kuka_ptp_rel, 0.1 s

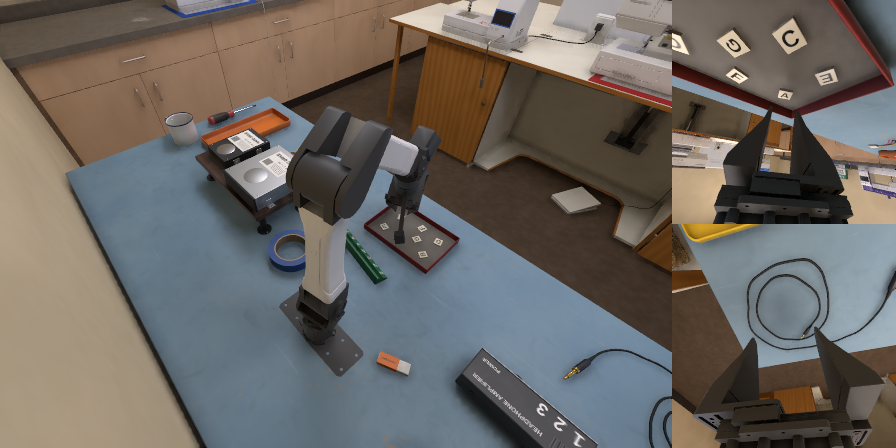R joints 0 28 72 83 89 1, 398 -296 917, -5 2 -100, 1 100 2, 75. L joints -12 4 122 21 99 14, 416 390 841, 49 26 -83, -47 88 0, 30. Camera -108 59 1444, 45 50 -74, 75 -66 0

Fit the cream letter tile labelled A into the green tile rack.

L: PTP_REL {A1 0.02, A2 0.00, A3 0.11, A4 -0.18, A5 0.01, A6 0.02}
